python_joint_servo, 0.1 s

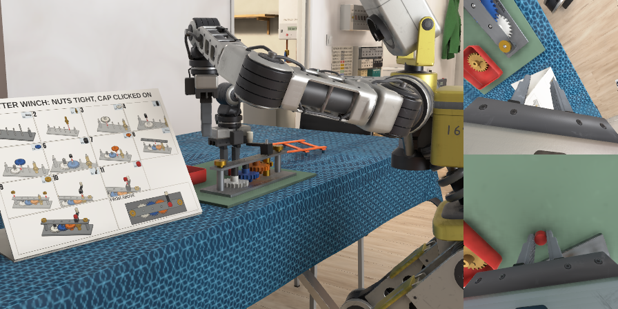R joints 91 14 -92 70 -89 89 -91, 519 -47 22, 0 0 -100, -54 -84 0, 23. L joints 109 52 -87 96 104 -106 -105, 441 256 180, 0 0 -100, -48 88 0, 41. Torso joints 241. Base. Camera -129 1415 367, 40 -90 -19, -92 -40 0
right.servo_j([1.585, 0.245, -1.611, 1.228, -1.545, 1.545, -1.584])
right.gripper.move(0.023)
left.servo_j([1.903, 0.902, -1.516, 1.675, 1.820, -1.859, -1.829])
left.gripper.move(0.041)
torso.move(0.241)
base.move(0.000, 0.000, 0.000)

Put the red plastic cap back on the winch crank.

right.servo_j([1.601, 0.245, -1.602, 1.229, -1.535, 1.561, -1.584])
right.gripper.move(0.000)
